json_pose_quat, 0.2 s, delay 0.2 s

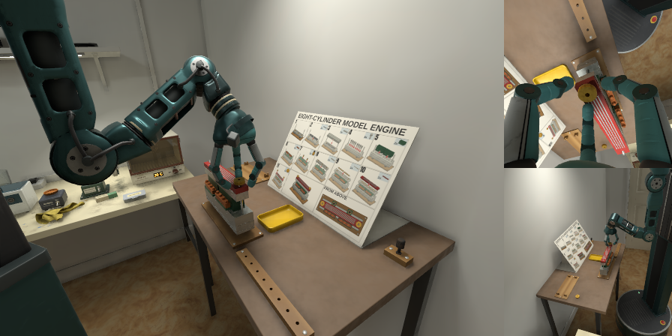R 279 -179 173, 0 0 -100, 5 100 0, 45, tips 0 -32 153, 26 15 152, -27 16 153. Base. Camera -160 -418 395, 85 39 -37, 39 -92 -7
{"arm": {"position": [0.279, -0.179, 0.173], "rotation": [0.000, 0.026, 1.000, 0.001], "gripper": 0.045, "thumb": [0.000, -0.032, 0.153], "index": [0.026, 0.015, 0.152], "middle": [-0.027, 0.016, 0.153]}, "base": [0.000, 0.000, 0.000]}

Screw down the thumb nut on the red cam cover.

{"arm": {"position": [0.279, -0.168, 0.173], "rotation": [-0.001, 0.025, 1.000, 0.001], "gripper": 0.046, "index": [0.027, 0.016, 0.152], "middle": [-0.027, 0.015, 0.153]}}
